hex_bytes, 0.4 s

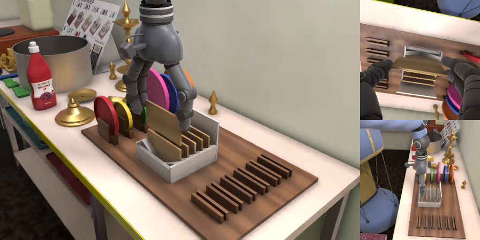R -40 311 619, 1 100 -1, -72 1 69, 105, tips 0 -68 177, 15 53 178, -15 66 178. Camera 471, 0 47 88, 100 0 0

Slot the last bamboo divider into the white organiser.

87387096F800800800689800800800800800800800800800
